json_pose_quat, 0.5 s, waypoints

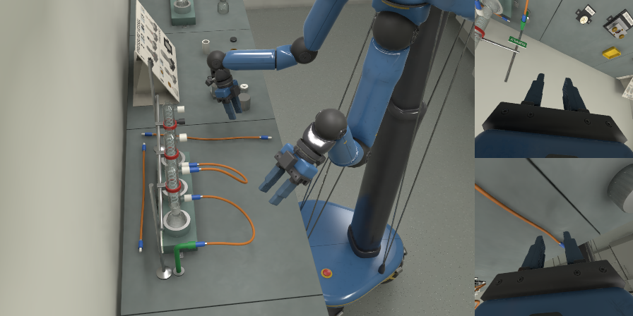R 435 -220 883, -28 27 -92, -61 -79 -5, 38. L 442 515 1234, 65 27 -71, -38 93 0, 38. Base. Camera 643 1377 2213, -10 -71 -70, -99 12 1
{"right": {"position": [0.435, -0.220, 0.883], "rotation": [0.088, -0.930, 0.309, 0.179], "gripper": 0.038}, "left": {"position": [0.442, 0.515, 1.234], "rotation": [0.374, -0.177, 0.908, 0.074], "gripper": 0.038}, "base": [0.000, 0.000, 0.000]}

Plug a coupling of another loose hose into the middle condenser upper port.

{"right": {"position": [0.355, -0.156, 0.842], "rotation": [0.079, -0.920, 0.241, 0.298]}}
